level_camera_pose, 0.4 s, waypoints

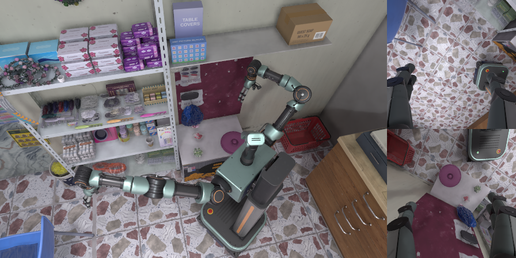R 359 1248 1151, 0 100 0, -70 0 -71, 126, tips 0 -75 146, 12 74 147, -12 74 147. L -486 1250 452, 0 100 0, 70 0 71, 126, tips 0 75 145, 12 -74 147, -12 -74 147. Camera 2286, 0 82 57, 100 0 0
R590812538500600500430500429126t500500500i500500500m500500500 L378812363500600500570500571126t500500500i500500500m500500500

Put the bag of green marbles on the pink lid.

R590821538 L378822363500600500570500571126
